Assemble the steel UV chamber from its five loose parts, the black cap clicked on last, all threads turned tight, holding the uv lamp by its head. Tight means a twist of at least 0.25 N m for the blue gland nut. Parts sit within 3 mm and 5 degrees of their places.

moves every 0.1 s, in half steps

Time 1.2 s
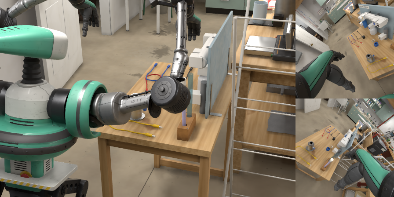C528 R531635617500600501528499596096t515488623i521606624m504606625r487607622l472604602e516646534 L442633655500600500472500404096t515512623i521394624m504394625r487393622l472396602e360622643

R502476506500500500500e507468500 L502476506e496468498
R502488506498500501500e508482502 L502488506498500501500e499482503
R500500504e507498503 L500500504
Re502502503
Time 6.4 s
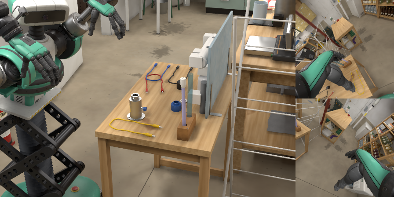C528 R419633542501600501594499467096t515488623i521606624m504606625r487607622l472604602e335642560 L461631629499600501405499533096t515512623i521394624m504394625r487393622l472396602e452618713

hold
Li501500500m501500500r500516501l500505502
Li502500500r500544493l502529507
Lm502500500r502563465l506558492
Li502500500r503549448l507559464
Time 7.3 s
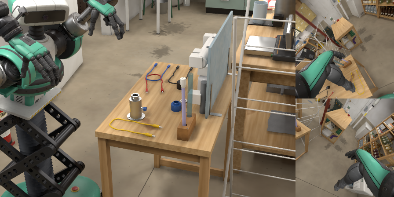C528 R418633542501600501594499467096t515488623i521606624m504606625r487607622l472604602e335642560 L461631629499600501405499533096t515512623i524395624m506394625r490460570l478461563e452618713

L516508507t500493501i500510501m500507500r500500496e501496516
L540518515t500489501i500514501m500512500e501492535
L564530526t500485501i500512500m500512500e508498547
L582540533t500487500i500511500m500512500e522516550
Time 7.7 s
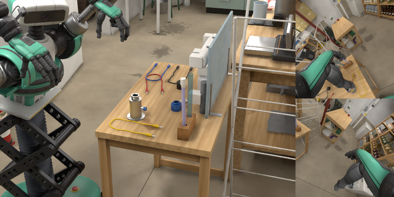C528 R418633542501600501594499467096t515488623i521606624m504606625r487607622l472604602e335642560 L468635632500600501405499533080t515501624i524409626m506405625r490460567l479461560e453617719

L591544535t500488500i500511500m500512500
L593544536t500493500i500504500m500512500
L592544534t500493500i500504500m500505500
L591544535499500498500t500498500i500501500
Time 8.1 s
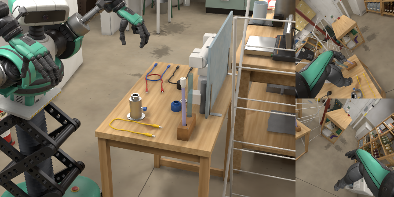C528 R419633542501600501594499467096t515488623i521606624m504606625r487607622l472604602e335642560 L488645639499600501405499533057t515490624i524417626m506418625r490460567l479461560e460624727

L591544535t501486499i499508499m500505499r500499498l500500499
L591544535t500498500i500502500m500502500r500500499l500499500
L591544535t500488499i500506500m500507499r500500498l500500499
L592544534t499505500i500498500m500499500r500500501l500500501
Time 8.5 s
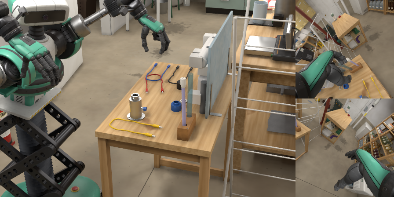C528 R419633542501600501594499467096t515488623i521606624m504606625r487607622l472604602e335642560 L508655647499600501406499533046t515482624i523422625m506421625r490460565l479461559e464632733

L592544534i500498500
L591544535499500498500
L591544535
L591544535
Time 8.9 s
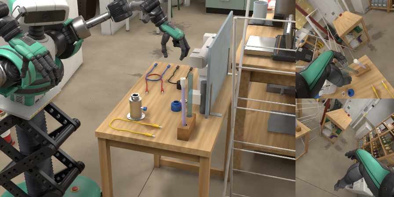C528 R419633542501600501594499467096t515488623i521606624m504606625r487607622l472604602e335642560 L528665654499600500406499533051t515486624i523420625m506420625r490460566l479461560e467639735

L588548532
L583554531499500498500
L559554522
L532548513
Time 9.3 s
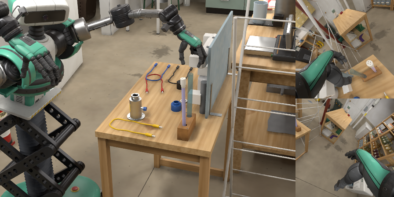C528 R419633542501600501594499467096t515488623i521606624m504606625r487607622l472604602e335642560 L545677661499600500406499533052t515487624i523420625m506420625r490460566l479461560e470646734

L512528504
hold
hold
hold
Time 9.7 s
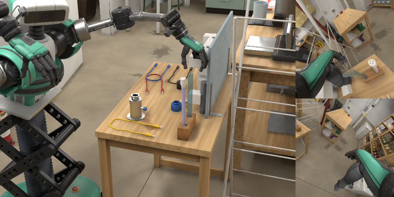C528 R418633542501600501594499467096t515488623i521606624m504606625r487607622l472604602e335642560 L546680661500600500406500533052t515487624i523420625m506420625r490460566l479461560e470648734

hold
L500500500
L496502500t500495500i500504500m500504500
L486504497i500505500
L482510497t500495500i500505500m500504500
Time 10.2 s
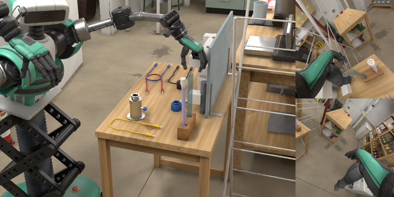C528 R419633542501600501594499467096t515488623i521606624m504606625r487607622l472604602e335642560 L545681661500600500406500533046t515483624i523423625m506422625r490460566l479461560e470648735

L487516499t500496500i500504500m500504500
L497522499t501493500i500504500r500500499l500500499
L500526500t500501500i500501500m500500501r500500499
L500526500t501495500i500504500m500502500
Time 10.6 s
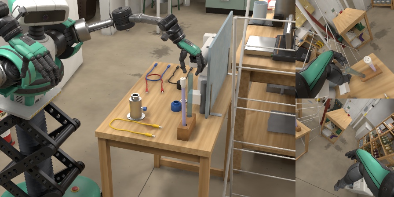C528 R419633542501600501594499467096t515488623i521606624m504606625r487607622l472604602e335642560 L544685661500600500406500533037t515478624i523427625m506426625r490460566l479461559e470649737

L500518500t500502500i500499500m500501500r500500501
L500508500r500500501l500500501
Li500498500
hold
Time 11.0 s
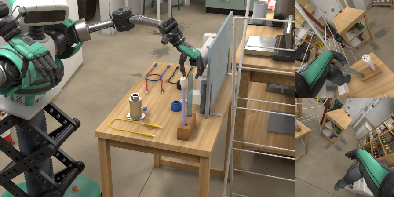C528 R419633542501600501594499467096t515488623i521606624m504606625r487607622l472604602e335642560 L544688661500600500406500533038t515480624i523427625m506427625r490460566l478461560e471650737

hold
Lt500496500i500505500m500504500
Lt500490500i500510500m500509500
Lt500489500i500512500m500511500
Lt500490500i500506500m500507500
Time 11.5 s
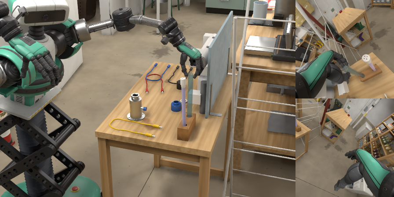C528 R419633542501600501594499467096t515488623i521606624m504606625r487607622l472604602e335642560 L544688661500600500406500533020t515471624i524436626m506436625r490460566l478461560e471650737

Lt500497500i500505500m500505500
Lt500498499i500503499m500501499r500500499l501500499
Lt502482494i498511496m500508496r500500497l501500498
Lt504468486i497517493m500514493l501500497
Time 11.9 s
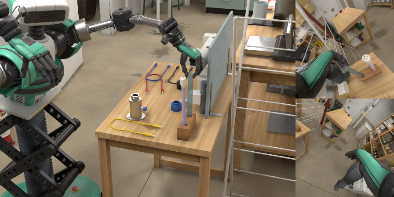C528 R419633542501600501594499467096t515488623i521606624m504606625r487607622l472604602e335642560 L544688661500600500406500533015t515469624i524439625m506439624r490460565l479461559e471650737

L500490500t505465484i497518493m499515493r500500497
L498466501i497519493m499515493r500500497l501500497
L498436501t503474490i498515495m499512495r500500497
L498410501t502479492i498514495m501510496r500500497l500500498
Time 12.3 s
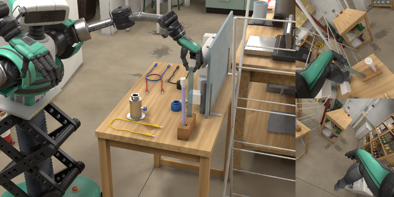C528 R419633542501600501594499467096t515488623i521606624m504606625r487607622l472604602e335642560 L544679661500600500406500533014t515468624i524438625m505439624r490460561l479461555e470648736

L496408500t502478492i498515495r500500497l500500498
L492430503500502500500i497514495l500500498
L488454503500504500500r500499497l500499498
L482470509500506500500t502480493i497512496m499508497l500499498
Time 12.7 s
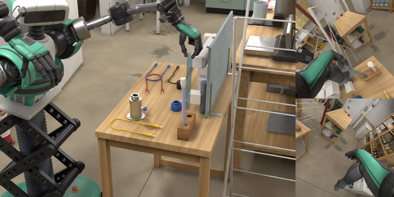C528 R419633542501600501594499467096t515488623i521606624m504606625r487607622l472604602e335642560 L542665661500600500406500535014t515468624i524439625m507439624r490460558l479460553e469642733

L471478514500508500500t502482494i498511496
L458480519500510500500m499507497r499499499l500499499
L447478524500514500500l500499499
L434478527500516500500
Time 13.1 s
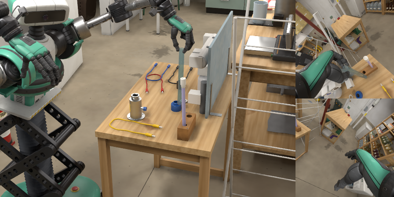C528 R419633542501600501594499467096t515488623i521606624m504606625r487607622l472604602e335642560 L532661666501600500410501543014t515468624i524439625m506439624r490459557l478459552e467641742

L423480532501518502500t503481493r500499499l500499499
L415480537501520502500
L409482539501522502500t503479493i497512496m500508497r500499499
L407486540501524502500t503478492i497514495m500509496r500499499e472508567
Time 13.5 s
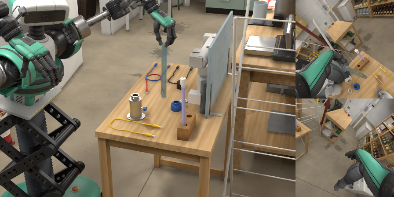C528 R419633542501600501594500467096t515488623i521606624m504606625r487607622l472604602e335642560 L514657673501600500417501556014t515468624i524438625m506439625r490458556l478458551e463642757

L407490540501524502500t503477491e469510564
L410494538499522503500t503478492e468508558
L418500535499518503500
L429500530501516502500
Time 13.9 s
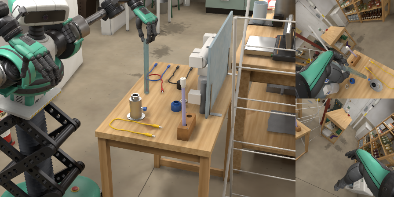C528 R418633542501600501594499467096t515488623i521606624m504606625r487607622l472604602e335642560 L495656681501600499426501568014t515468624i524438625m506439624r490457556l478458551e456644770

L439500527501514502500
L451498519501512502500t502479492i498513495
L464500513501510502500
L476500510t502481494i498512496m500507497
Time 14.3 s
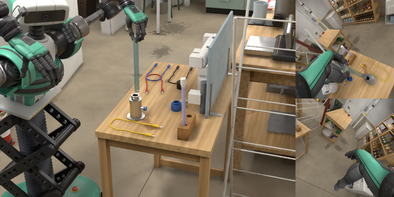C528 R418633542501600501594499467096t515488623i521606624m504606625r487607622l472604602e335642560 L486656685501600500432501573014t515468624i524439625m506439624r490457556l478458551e452647776

L484500508499504503500t501486496i498510497m500505498
L490498504
hold
L498498501i499509497m500504498
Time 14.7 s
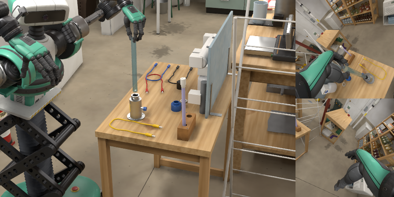C528 R419633542501600501594499467096t515488623i521606624m504606625r487607622l472604602e335642560 L484656686500600500433500574015t515469624i524439625m506439624r490457556l478458551e451647777

hold
hold
hold
hold
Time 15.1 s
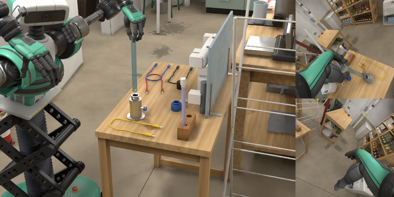C528 R419633542501600501594499467096t515488623i521606624m504606625r487607622l472604602e335642560 L484656686500600500433500574015t515469624i524439625m506439624r490457556l478458551e451647777

L499502498
L499506498
L499508498
L502510499
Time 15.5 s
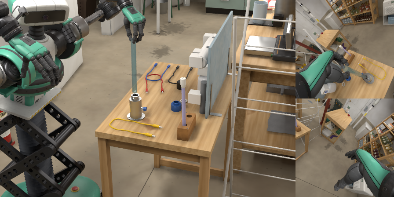C528 R419633542501600501594499467096t515488623i521606624m504606625r487607622l472604602e335642560 L484657686500600500433500574015t515469624i524439625m506439624r490457556l478458551e451648777

L502510499
L499510498t503485495i498510497m500505498
L499510498
L500510500
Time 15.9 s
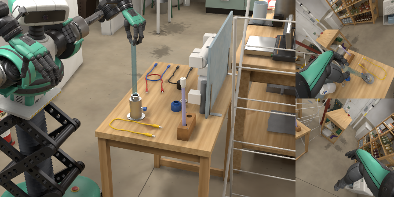C528 R419633542501600501594499467096t515488623i521606624m504606625r487607622l472604602e335642560 L484660685500600500433500574015t516469624i525438626m506439624r490457556l478458551e451649777

L500510500
L498508501
L498508501t502484495i497511496m500506498
L501508502
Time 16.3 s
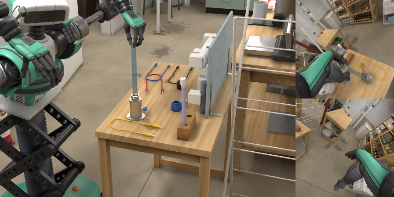C528 R419633542501600501594499467096t515488623i521606624m504606625r487607622l472604602e335642560 L484662685500600500433500574015t516469624i524438626m506439624r490457556l478458551e451650778

L500508500
L500504500
hold
hold
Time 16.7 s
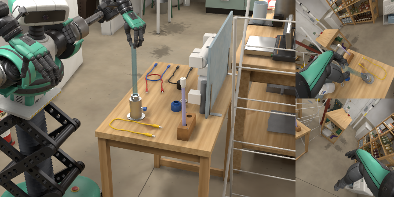C528 R419633542501600501594499467096t515488623i521606624m504606625r487607622l472604602e335642560 L484663685500600500433500574015t516469624i523438626m506439625r490457556l478458551e450650778

L498514501
L498532501
L499552503
L499564503
